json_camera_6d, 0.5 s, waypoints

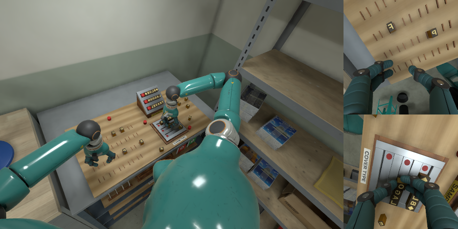R -14 59 957, -9 70 71, -85 -42 31, 11, tips 0 -16 145, 12 7 144, -12 17 147. L -306 206 710, -14 65 75, 98 -3 21, 32, tips 0 25 146, 12 -24 146, -12 -24 147. Base. Camera 1657, 14 -65 -75
{"right": {"position": [-0.014, 0.059, 0.957], "rotation": [-0.517, 0.578, -0.632, -0.852, -0.421, 0.311], "gripper": 0.011, "thumb": [0.000, -0.016, 0.145], "index": [0.012, 0.007, 0.144], "middle": [-0.012, 0.017, 0.147]}, "left": {"position": [-0.306, 0.206, 0.710], "rotation": [-0.158, -0.761, 0.630, 0.978, -0.032, 0.206], "gripper": 0.032, "thumb": [0.000, 0.025, 0.146], "index": [0.012, -0.024, 0.146], "middle": [-0.012, -0.024, 0.147]}, "base": [0.000, 0.000, 0.000]}

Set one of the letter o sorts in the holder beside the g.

{"right": {"position": [-0.011, 0.061, 0.959], "rotation": [-0.519, 0.598, -0.611, -0.844, -0.473, 0.254], "gripper": 0.015, "thumb": [0.000, -0.019, 0.145], "index": [0.012, 0.010, 0.144], "middle": [-0.012, 0.020, 0.147]}, "left": {"position": [-0.307, 0.205, 0.710], "rotation": [-0.158, -0.760, 0.630, 0.978, -0.032, 0.206], "gripper": 0.032, "thumb": [0.000, 0.026, 0.146], "index": [0.012, -0.024, 0.146], "middle": [-0.012, -0.023, 0.146]}, "base": [0.000, 0.000, 0.000]}
